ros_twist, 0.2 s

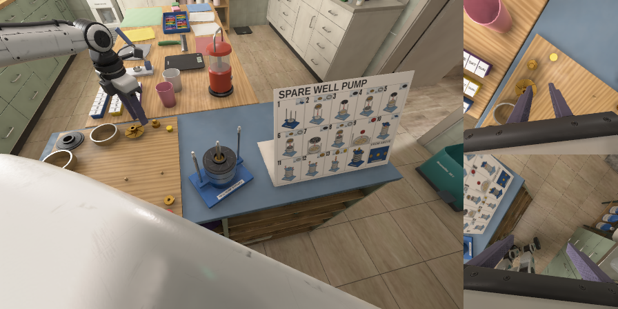R 360 -399 1201, 0 0 -100, -48 -88 0, 128. L 445 511 919, 0 0 -100, -22 -98 1, 39. Base. Head 23 54. Camera 137 28 1358, 54 23 -81, 39 -92 0

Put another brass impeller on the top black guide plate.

right_twist: {linear: {x: 0.000, y: 0.000, z: 0.000}, angular: {x: 0.00, y: 0.00, z: 0.00}}
right_gripper: {position: 0.128}
left_twist: {linear: {x: 0.031, y: 0.164, z: -0.065}, angular: {x: -0.02, y: -0.01, z: 0.30}}
left_gripper: {position: 0.039}
cmd_vel: {linear: {x: 0.000, y: 0.000}, angular: {z: 0.00}}
head: {pan: 0.00, tilt: 0.00}
